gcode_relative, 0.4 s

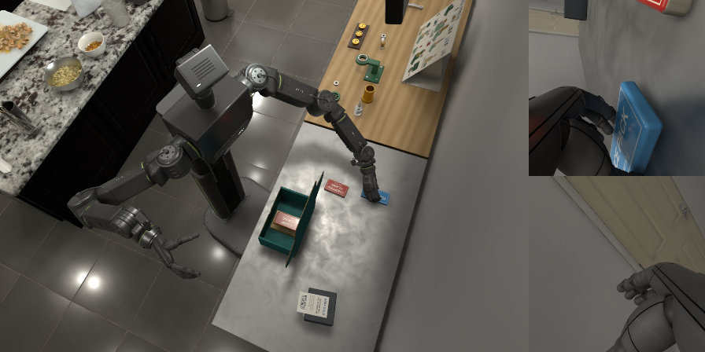R 388 -397 624, 71 68 -20, 66 -74 -15, 81, tips 13 -10 103, 18 89 104, 3 90 105, -11 90 102, -24 88 86. L 631 303 21, 62 15 -77, -29 96 -4, 52, tips 13 -8 104, 18 -74 105, 3 -71 105, -10 -68 102, -23 -69 92. Base. Camera 730 -412 1549, -33 29 -90, 78 62 -9

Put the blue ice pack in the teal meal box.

T2 G91 G1 X-1.0 Y0.4 Z41.4 A0.0 B0.0 C0.0 S36.9
